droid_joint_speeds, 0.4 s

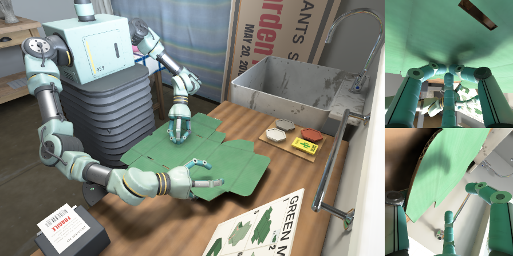R joints 51 25 -38 57 -92 60 89, 707 -110 832, 46 82 -34, 5 35 93, 67, tips 0 -42 146, 35 20 146, -36 21 147. L joints 37 27 -48 121 -163 93 104, 470 9 787, 36 -55 -75, 48 80 -36, 7, tips 0 8 143, 9 -8 145, -12 -7 147. Torso joints 283. Base. Camera 931 -495 1362, -49 63 -60, 79 61 0

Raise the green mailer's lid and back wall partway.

[0.07, 0.09, 0.11, -0.07, 0.39, 0.66, -0.94, 0.54, 0.000, 0.000, 0.000, 0.000, 0.000, 0.000, 0.000, 0.000, 0.000, 0.00, 0.00, 0.00, 0.00, 0.00, 0.00, 0.00, 0.83, 0.000, 0.014, 0.005, 0.006, 0.004, 0.004, 0.000, 0.000, 0.000, 0.000, 0.000, 0.000, 0.000]
